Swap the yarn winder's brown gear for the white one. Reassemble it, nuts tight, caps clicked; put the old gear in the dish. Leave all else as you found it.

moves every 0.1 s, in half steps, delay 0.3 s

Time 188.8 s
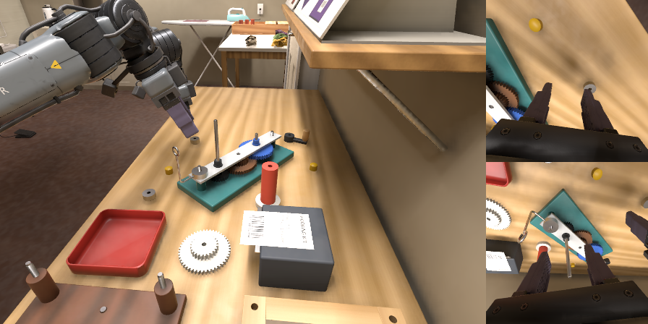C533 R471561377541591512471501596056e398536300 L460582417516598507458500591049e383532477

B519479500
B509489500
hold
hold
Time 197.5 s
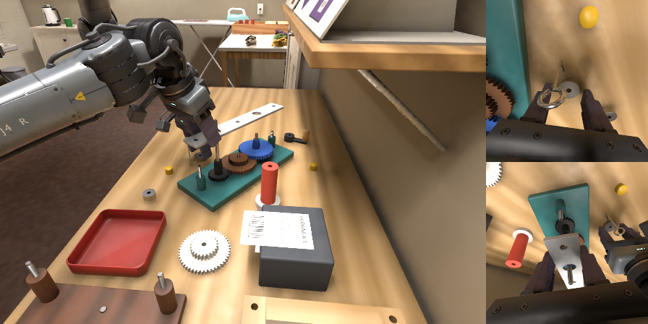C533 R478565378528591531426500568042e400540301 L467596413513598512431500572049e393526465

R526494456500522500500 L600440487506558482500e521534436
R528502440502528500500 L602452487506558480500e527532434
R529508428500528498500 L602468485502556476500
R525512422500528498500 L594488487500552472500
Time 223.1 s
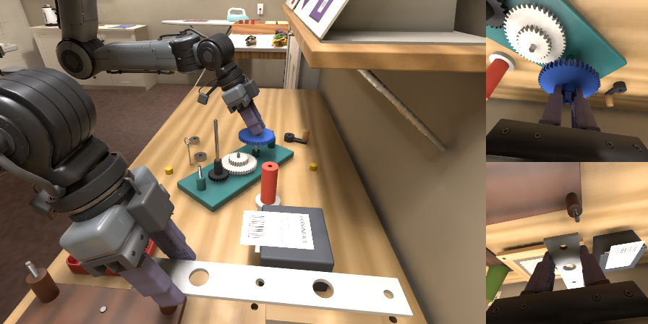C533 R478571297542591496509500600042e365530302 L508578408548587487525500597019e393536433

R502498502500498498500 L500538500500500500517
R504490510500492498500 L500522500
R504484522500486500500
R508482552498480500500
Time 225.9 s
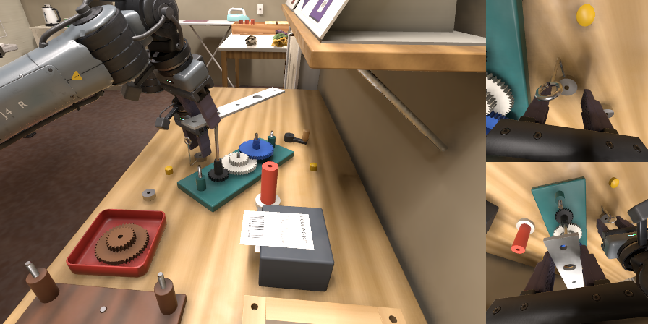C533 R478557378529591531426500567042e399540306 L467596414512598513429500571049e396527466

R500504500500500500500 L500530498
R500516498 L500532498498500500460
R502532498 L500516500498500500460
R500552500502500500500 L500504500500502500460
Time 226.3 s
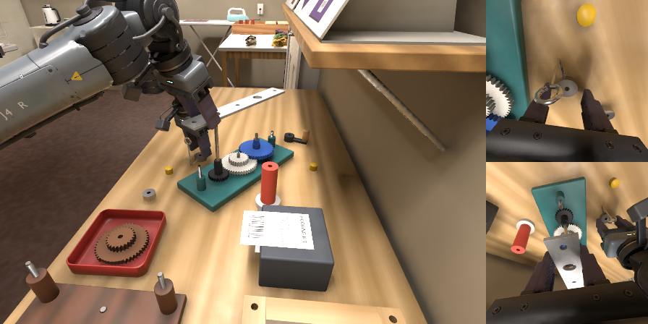C533 R478557378529591531426500568042e399540305 L467598414512598513430500571049e395527465

R500572502
R500578502 L500500500500500500462
R500570498
R500548500
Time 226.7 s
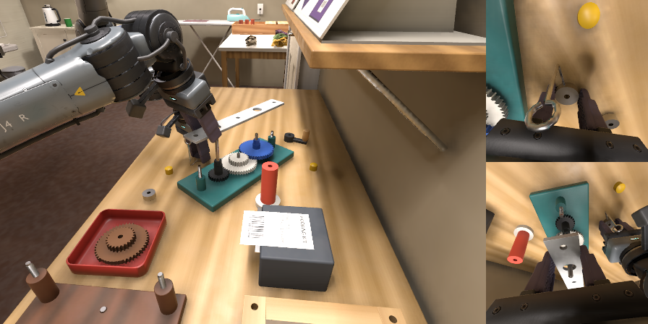C533 R478567378528591531426500568042e399540302 L467601414512599512430500572033e392528461

R500520500
R500502500 L502490500
L502474500500504500500
L502452500500510500500
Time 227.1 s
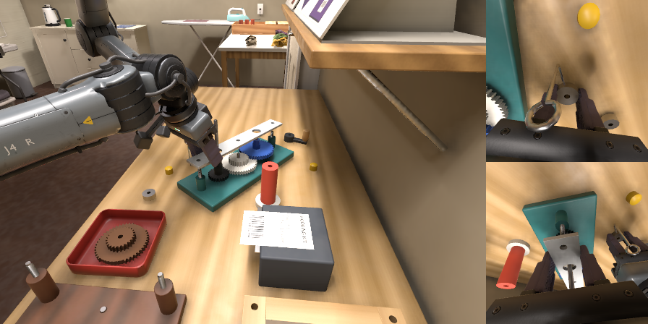C533 R478580378528591531426500567042e402540295 L467601413512599512430500571033e392528461

L502432500500518500500
L500438500500520500500
L500464500500518500500
L500488500500512500500
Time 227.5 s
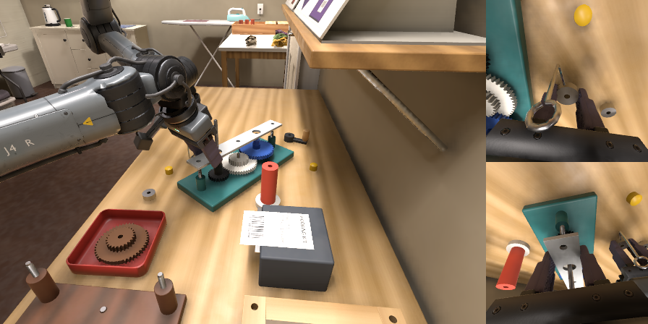C533 R478580378528591531426500567042e402540295 L467594413513599511434500575033e394527465

hold
hold
hold
hold
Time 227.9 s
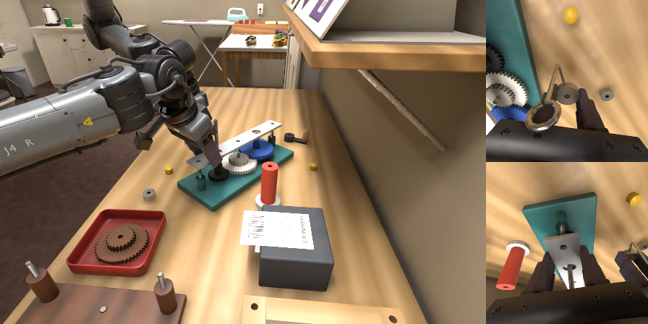C533 R478580378528591531426500567042e402540295 L467587413514598510443500582033e395524469

R500504500
R500508502 L500498500
R500514502
R502522500
R500526498
R500526500
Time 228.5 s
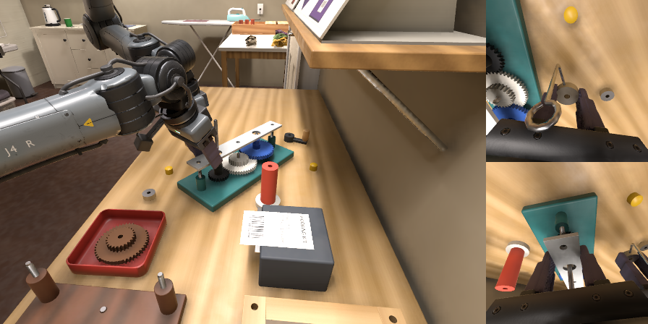C533 R478581378528591531426500567042e402540294 L467587413514598510443500582033e395524469

R500526500
R502522500502500498500
R500512500
R500502500
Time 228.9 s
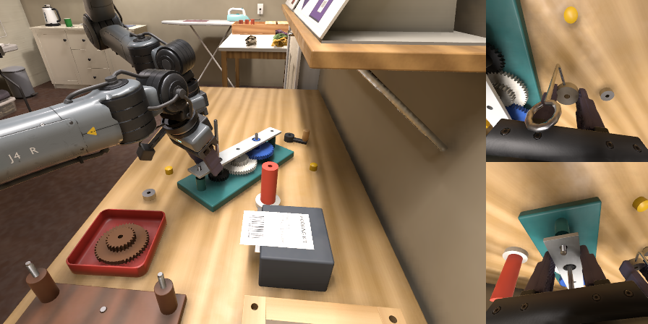C533 R478587378528591531426500568042e404540293 L467587413514598510443500582033e395524469

L500500500
hold
R500502500500500500515
hold
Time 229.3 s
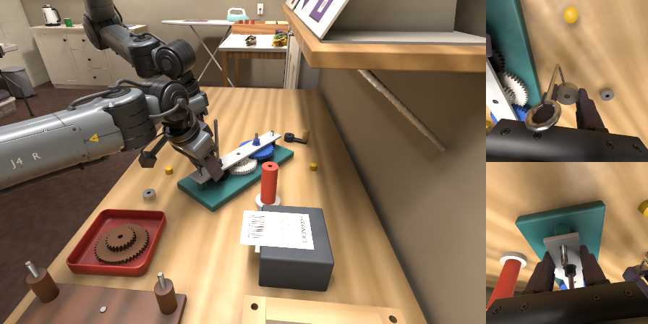C533 R478589378529590532426500568042e404539292 L467587413514598510443500582033e395524469

hold
hold
hold
hold
R500496500
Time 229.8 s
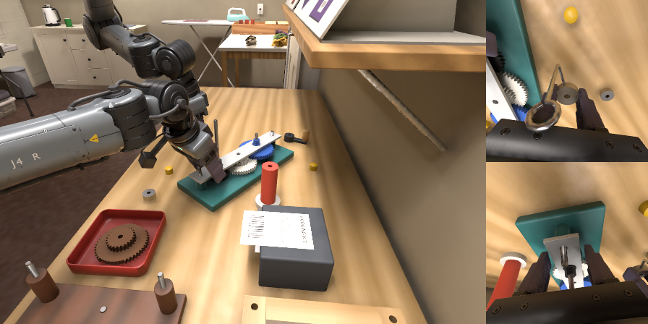C533 R478590378529590532426500568057e404539292 L467587413514598510443500582033e395524469

R500472500
R500448496498504502500
R498434472494522506500
R496432442488542512484 L500496496500502500500
R491454410486556518500 L504480474500504500500
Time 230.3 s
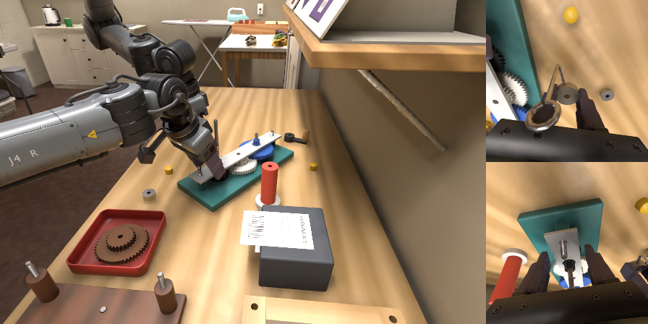C533 R478585378529591531426500568057e404540292 L467587413514598510443500582033e395524469

R487482390488562520500 L510462450500508500500
R479496380490564520500 L515458418500510500500
R475498376492564522500 L515464390500510502500
R473494380496564522500 L519472378500510502500
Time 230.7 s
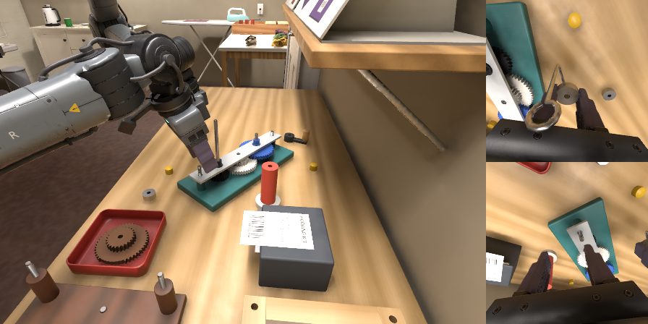C533 R477574363527595515453500588048e404539289 L468584410515598510445500583033e398525470

R469490388498564520500 L517482378498512500500
R469488396500564520500 L513498398498512500500
R471488408502562518500 L511510426498510500500
R475500438502554516500 L506510460
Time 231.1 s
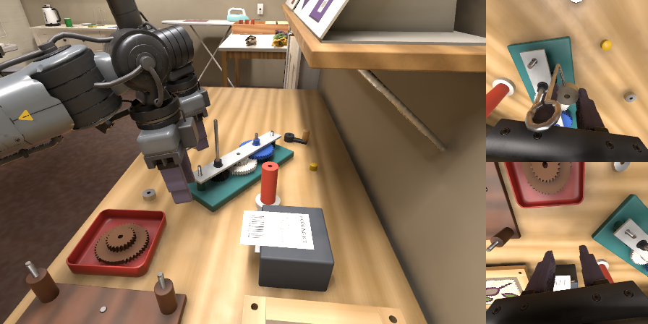C533 R471572337514599501500499600041e395537282 L472576386515598509452500588033e419531463

R484510464502542512500 L502504488500502500500
R492510486502522506500
hold
R500502498
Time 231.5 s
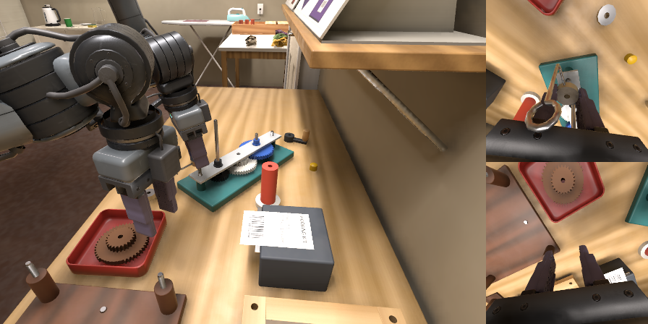C533 R466571320501600500542500591041e386535282 L473578372516598507457500590033e427536450

hold
hold
hold
L498504500
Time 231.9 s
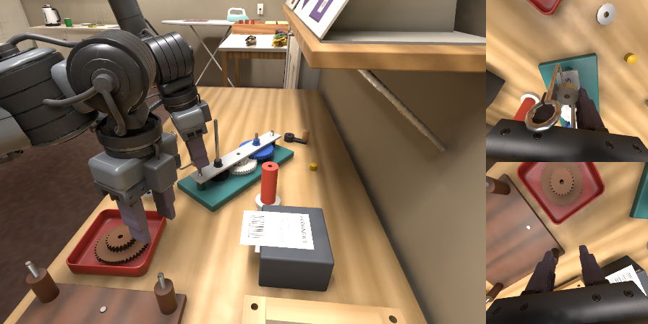C533 R465572319500600500547500588041e385535283 L473578372516598507457500590033e427536450

L498510498
L498520498
L500526500
L500518500
L500506500
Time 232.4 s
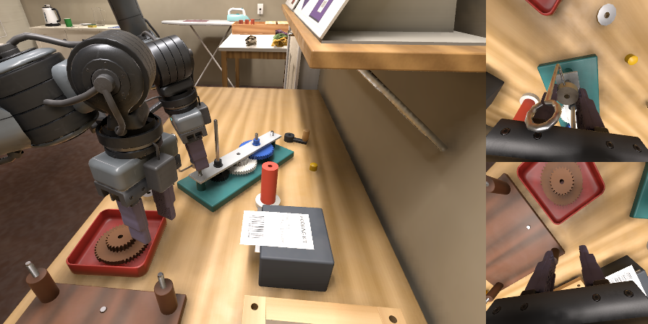C533 R465572319500600500547500588041e385535283 L473580372516598507457500590033e427536450

hold
hold
L500512500
L500524500500500500516
L500518500
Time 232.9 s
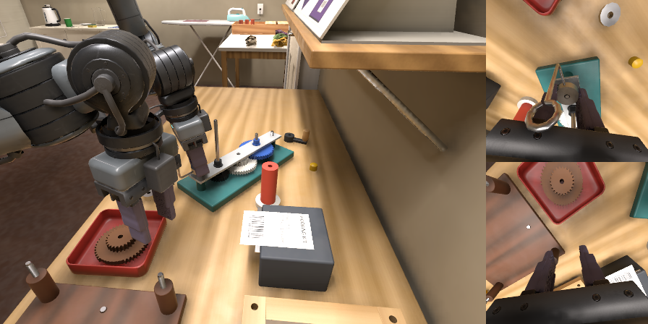C533 R465572319500600500547500588041e385535283 L473583372516598507457500590033e426536450

hold
hold
hold
hold
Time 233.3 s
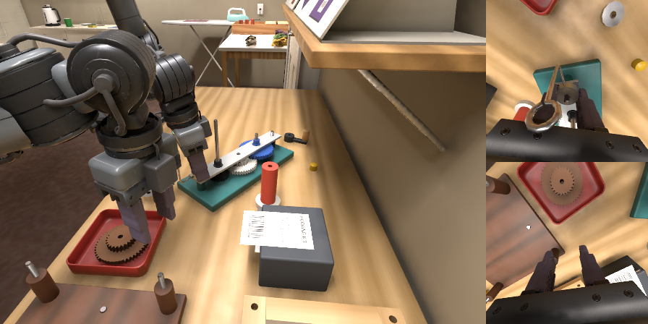C533 R465572319500600500547500588041e385535283 L473586372516598507457500590033e426536449

L500496500
L500474500
L500450506500504498500
L496446536506516482500
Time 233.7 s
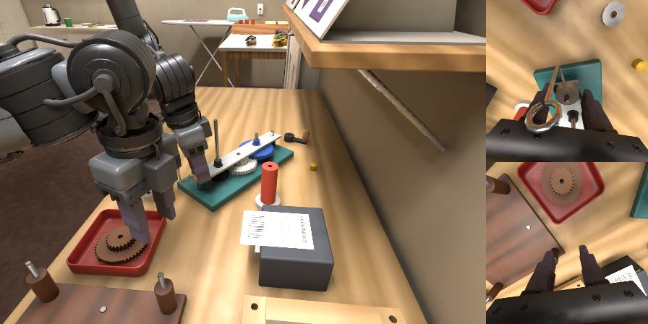C533 R465572319500600500547500588041e385535283 L473586372516598507457500590049e425536449

L493456570512526468491
L499480582512532470500
L505500574508534476500
L507510566504534478500e567406585
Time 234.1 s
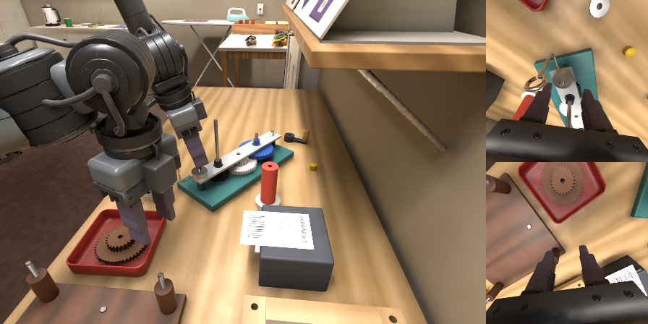C533 R465572318500600500547500588041e385535283 L472576377526596508465501594049e431533456

L512518556502530486500e566412557
L514530538500524496500
L514534524500518500500
L508520516
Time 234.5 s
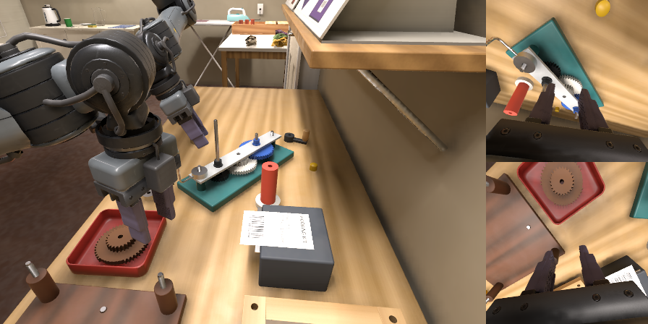C533 R465572319500600500547500588041e385535283 L474576394546589504490500599040e448514478

L500506506500502500500
hold
L502500500
hold
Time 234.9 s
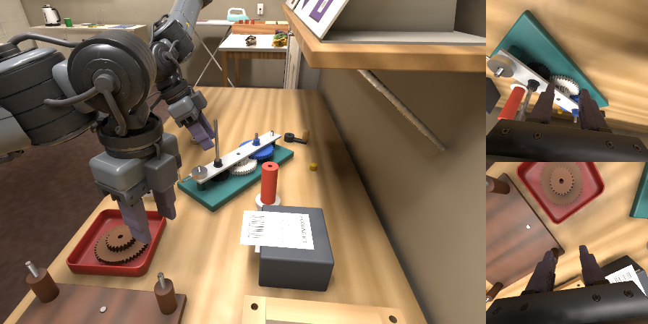C533 R465572319500600500547500588041e385535283 L476581398547588500500500600040e460501482

hold
hold
B497504500
B490511500
B481522500
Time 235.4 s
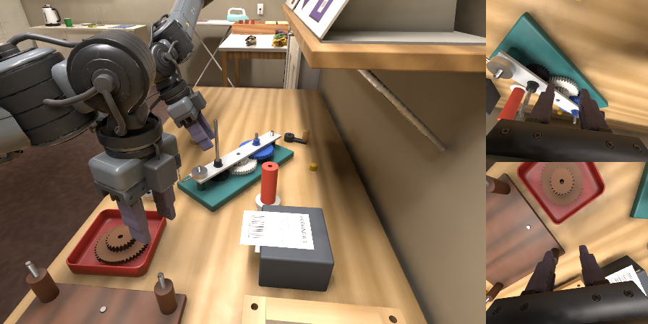C533 R465572319500600500547500588041e385535283 L476581398547588500500500600040e461500482

B473531500
B467539500
B463543500
B461545499
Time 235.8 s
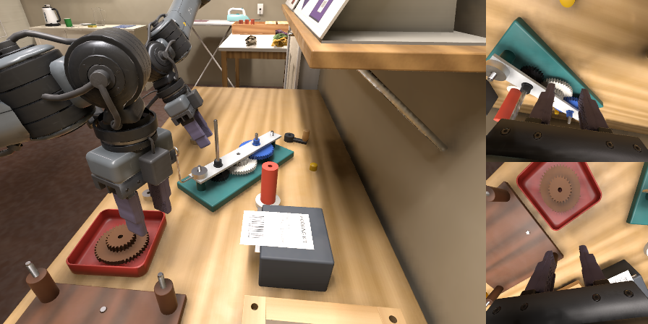C533 R461572324500600500547500588041e381535288 L473581403547588499500500600040e457501487

B462544499
B466540500
B472533500
B479525500
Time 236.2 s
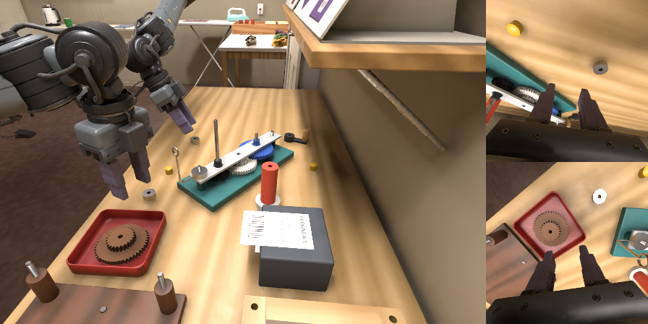C533 R447572344500600500547500588041e367535308 L458581423547588500500500600040e443501507

B487515500
hold
hold
hold
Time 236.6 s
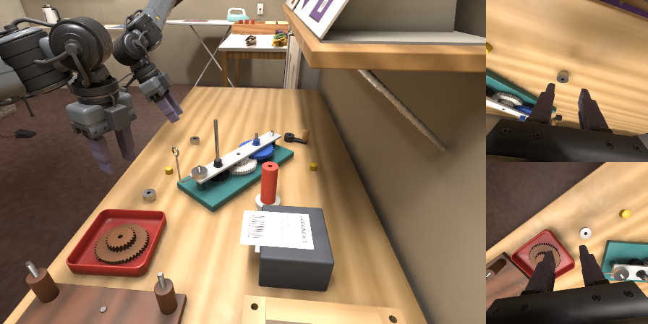C533 R435572361500600500547500588041e355535325 L447581440547588500500500600040e432500523

hold
hold
hold
R502504500500504500500 L500498486498500504500
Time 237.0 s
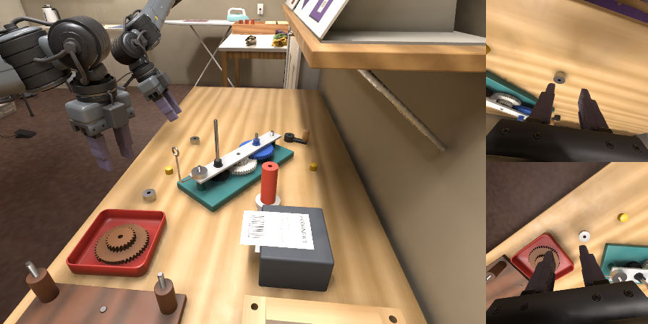C533 R435572361500600500547500588041e354535326 L446581441547588499500501600040e431500525

R502508500500508498500 L502496486498500508500
R500510500498508498500 L504500498500500510500
R502512502498508498500 L510496496500502508500
R504512500500510498500 L512496498500500506500
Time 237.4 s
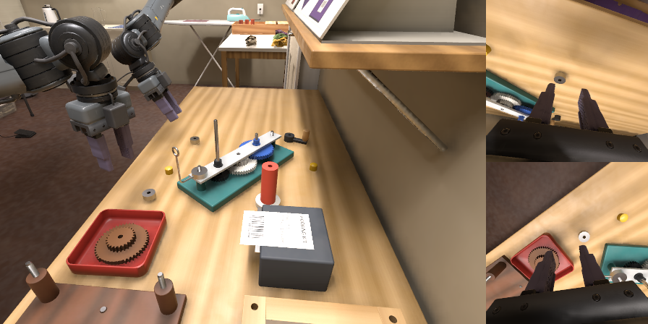C533 R435572362500600500548500588041e354535326 L446581439546589499501501600040e427503525

R502510500500510500500 L510498502502500506500
R502510502500508500500 L510496500502500508500
R502512500500508498500 L510498502500498508500
R506520504500514498500 L514510502500498512500
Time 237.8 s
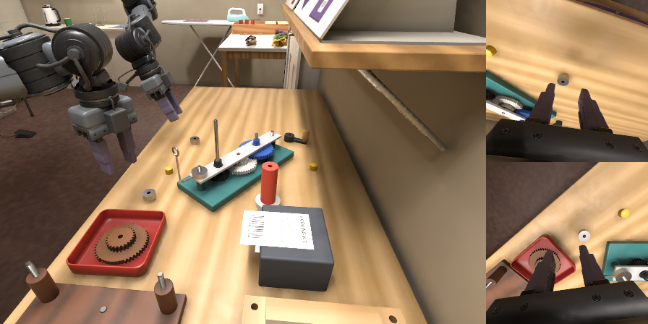C533 R435575362501600499554500584041e354535325 L447581439540592498501501600040e403516525

R514532514500522500500 L526520500502498518500e399560377
R518540514500526500500 L528530494502498522500
R518542516500526500500 L530532494500498522500
R518542518500526500500 L532530492500500520500
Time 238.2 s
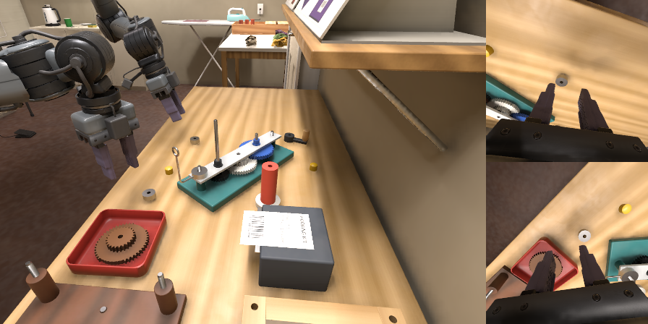C533 R435577362501600499559500580041e355535325 L449581439534594499501501600040e380528511

R518548520502528500500 L528538490502500524500e523520406
R516556526502528502500 L524548492502498530500e539514414
R512542520502520502500 L514538494500498522500
R506518508 L506514496500500508500
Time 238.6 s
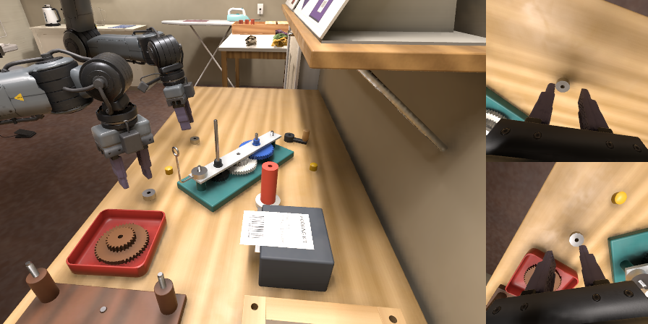C533 R440586365501600499574500567041e359537329 L455588438517598499500501600040e370537481

hold
hold
R500498500
hold
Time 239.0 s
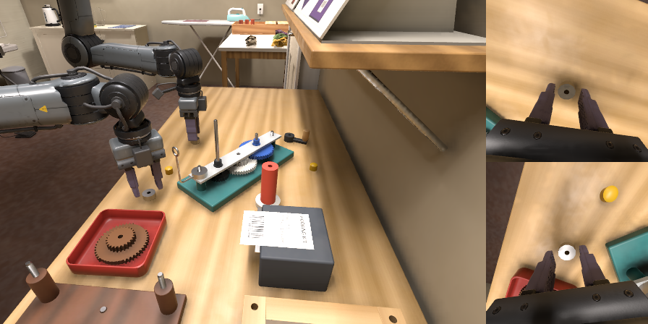C533 R443596370500600500584500554041e361538335 L459596437500600500500500600040e376539468

hold
R500500498 L502500500
hold
L502500498
R500500500
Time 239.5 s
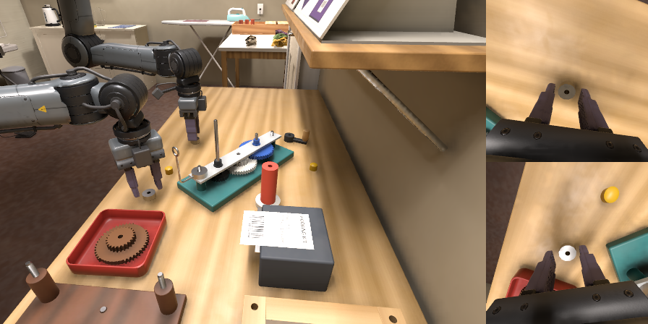C533 R442596370500600500584500554041e361538335 L459596436500600500500500600040e376539468

hold
R500506500 L500508502
R500526500500502500500 L500526502
R500536500500502500460 L500536500500500500460
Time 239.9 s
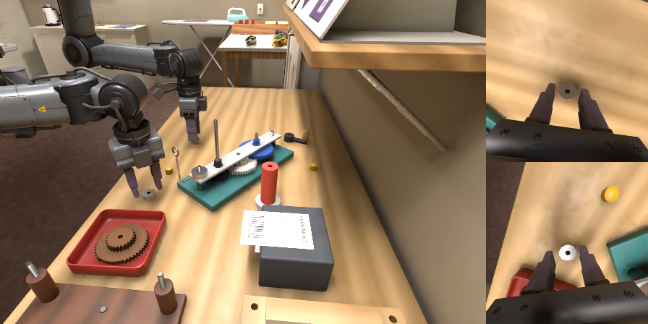C533 R442596369500600500584500554041e361538335 L459596436500600500500500600040e376539468

R500524500 L498522502
L500506500
R500500500
L500500500
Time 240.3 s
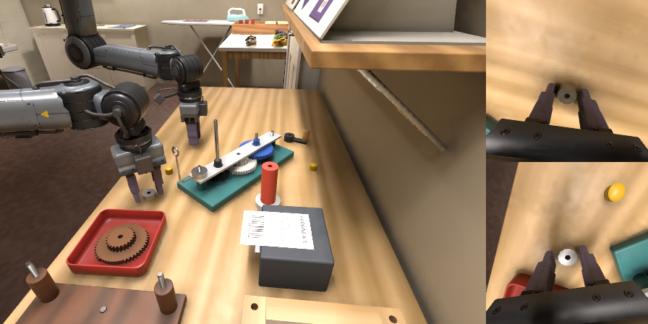C533 R442601369500600500585500553041e360538337 L459601436500600500500500600040e377539471

hold
hold
hold
R500492500 L504494498
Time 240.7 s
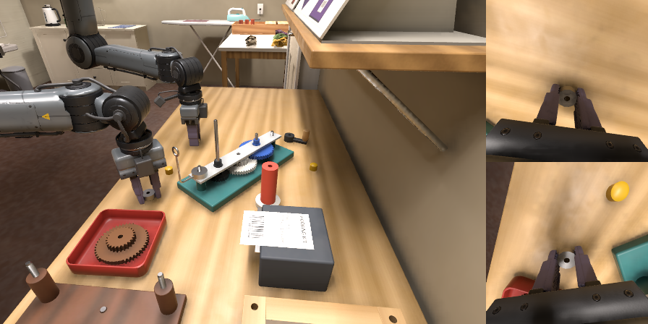C533 R442601369500600500585500553027e360538338 L459602436500600500500500600027e377539471

R502474500 L514474496
R506450500500504498500 L534456490
R516426502500514500500 L568450481
R534418508500526500500 L596452475
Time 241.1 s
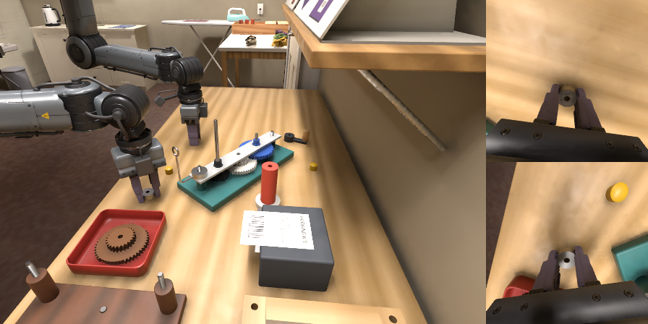C533 R442601369500600500585500553027e360538338 L459601436500600500500500600027e377539471

R564432509498534500500 L612456471
R584454509498536500500 L612464471
R596468507500530500500 L612468471500500500500
R596478505502520500500 L612470471
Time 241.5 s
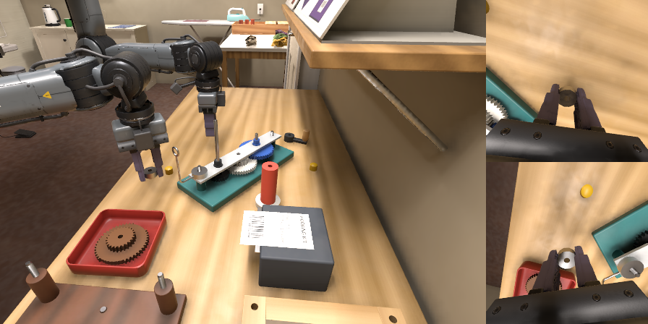C533 R448585370501600500591499541027e367538331 L476590432500600500499500600027e389540462

R576492501502510500500 L612474469
R550502502 L606480471
R522504502 L584494477
R506502500 L560504486
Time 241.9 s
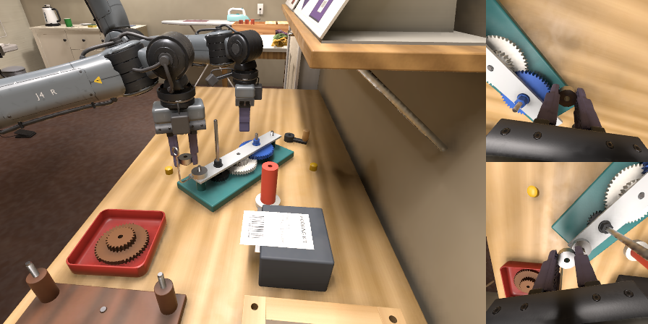C533 R466579372500600499597500523027e387539336 L498584426499600500500500600027e414535456

L528508492
L506504498
hold
hold
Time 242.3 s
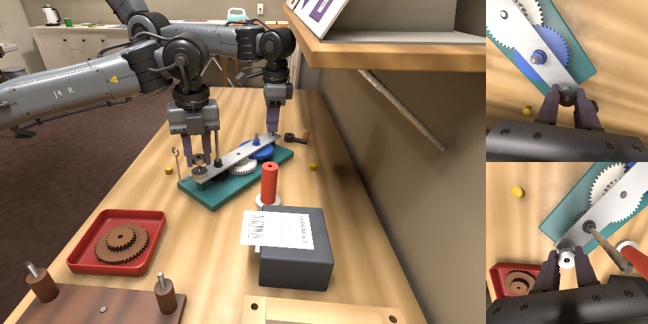C533 R473579372500600500598500521027e392538340 L518582421499600500499500600027e433524453

hold
hold
R502500500
hold
hold
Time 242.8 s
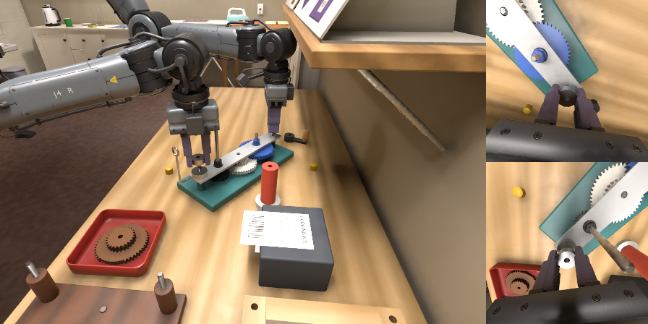C533 R473579372500600500598500522027e391538340 L518582421500600500500500600027e434524453

hold
R500502498500502500500
R498504498 L500504500
R498512500 L500512500500498500500
R500518500 L498518500
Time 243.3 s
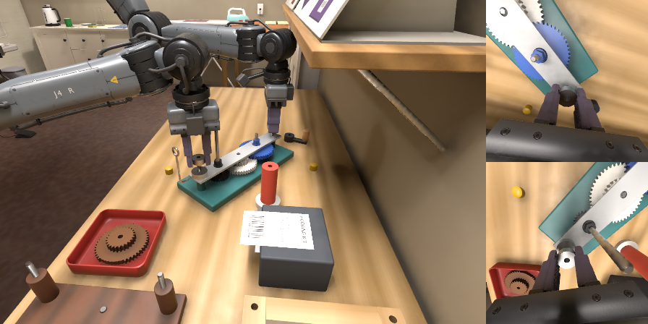C533 R473579372500600500598500521027e392538340 L518582421500600500500500600027e434524453

R500514500 L500512500
hold
hold
R500500500500538500500 L500500500500546500500
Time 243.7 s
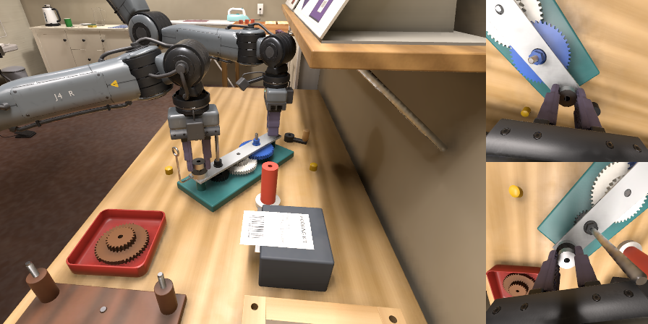C533 R473582372500600500598500521027e391538341 L518585421500600500499500600027e434524453

R500500500500578500500 L500500500500592500500
R500500500500590500500 L500500500500606500500
R500500500500590500500 L500500500500608500500e528482512
R500500500500592500500 L500500500500608500500
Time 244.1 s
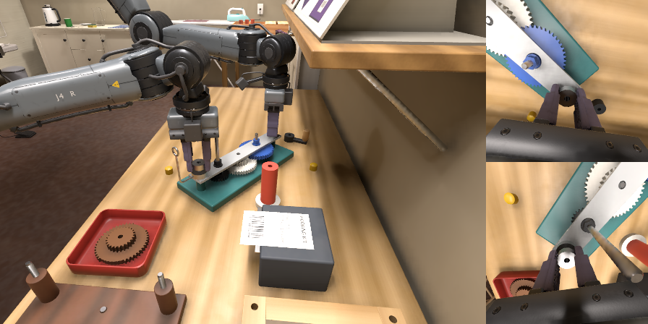C533 R473582372500600500600500509027e391538341 L518585421500600500513500599027e435524454

R500500500500592500500 L500500500500608500500
R500500500500590500500 L500500500500608500500
R500500500500584500510 L500500500500600500510
R500500498500548500500 L500500500500558500500
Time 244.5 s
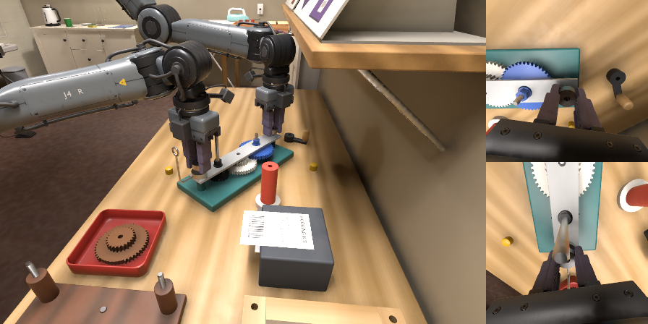C533 R473582372500600500582500443027e395537338 L518585421500600500581500559027e440520456

R500500498500504500500 L500500500500508500500
R500500500500460500500 L500500500500454500500
R500500502500426500500 L500500498500414500500
R500500500500412500500 L500500500500398500500
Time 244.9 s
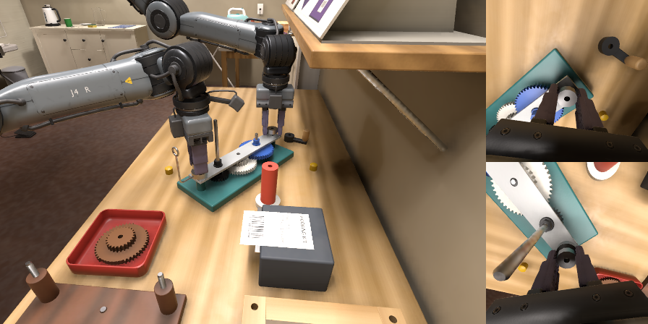C533 R473582372500600500539500408030e399536336 L517585421500600500600500496031e446516458

R500498498500410500500 L500500500500394500500
R500500500500412500500 L500500500500396500500
R500500500502412500500 L500500500500396500500
R500500502502412500500 L500500500500396500500
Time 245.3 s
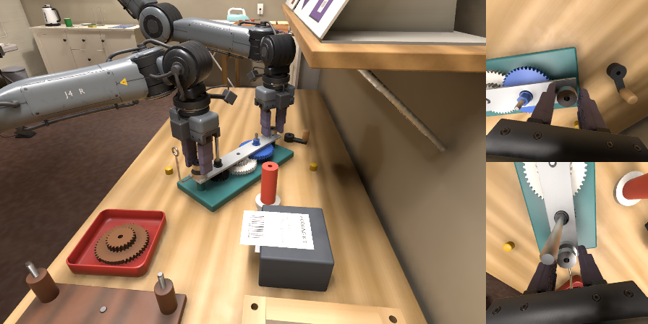C533 R473582372500600500576500435037e396537337 L518585421500600500587500548037e441519456

R500500500500418500483 L500500500500404500483
R500500500500452500500 L500500500502444500500
R500500500500490500500 L502498500502488500500
R500500500500508500500 L502500500500508500500
